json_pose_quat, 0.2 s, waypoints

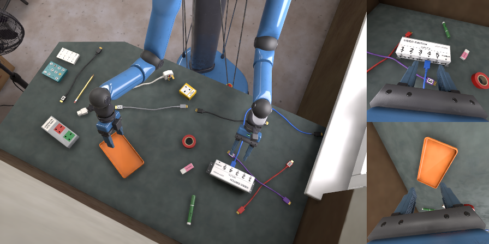R 488 -560 956, 43 -3 -90, -74 56 -37, 62. L 658 -72 896, 60 -48 -64, -63 -78 -1, 49. Base. Camera 844 -351 2094, -30 7 -95, 23 97 0
{"right": {"position": [0.488, -0.560, 0.956], "rotation": [0.189, -0.452, 0.864, -0.116], "gripper": 0.062}, "left": {"position": [0.658, -0.072, 0.896], "rotation": [0.137, 0.854, -0.302, 0.401], "gripper": 0.049}, "base": [0.000, 0.000, 0.000]}

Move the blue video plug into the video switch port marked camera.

{"right": {"position": [0.488, -0.560, 0.955]}, "left": {"position": [0.664, -0.077, 0.882], "gripper": 0.046}}
